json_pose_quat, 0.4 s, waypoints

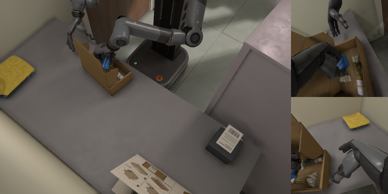R 538 -154 101, 13 67 -73, 84 -47 -27, 96, tips 17 -12 121, 29 104 124, 6 107 125, -18 107 121. L 552 24 113, 15 11 -98, -32 94 6, 37, tips 16 -18 123, 26 -73 124, 6 -71 124, -14 -66 121. Base. Camera 1022 602 1146, -37 -26 -89, -59 80 1
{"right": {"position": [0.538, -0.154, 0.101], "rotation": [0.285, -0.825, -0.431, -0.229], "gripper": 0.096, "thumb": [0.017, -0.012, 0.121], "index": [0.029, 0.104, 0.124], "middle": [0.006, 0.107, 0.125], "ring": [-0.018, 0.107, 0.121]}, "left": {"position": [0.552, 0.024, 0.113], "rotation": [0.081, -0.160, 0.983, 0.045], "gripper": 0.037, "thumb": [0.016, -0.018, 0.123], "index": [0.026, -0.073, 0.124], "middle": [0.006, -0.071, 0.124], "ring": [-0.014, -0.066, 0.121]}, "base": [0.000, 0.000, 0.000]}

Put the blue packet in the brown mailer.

{"right": {"position": [0.539, -0.153, 0.101], "thumb": [0.017, -0.012, 0.122], "index": [0.029, 0.107, 0.123]}, "left": {"position": [0.571, 0.019, 0.046], "rotation": [0.082, -0.163, 0.982, 0.043], "gripper": 0.022, "thumb": [0.018, -0.028, 0.122], "index": [0.025, -0.066, 0.123], "middle": [0.006, -0.069, 0.123], "ring": [-0.015, -0.066, 0.121]}, "base": [0.000, 0.000, 0.001]}
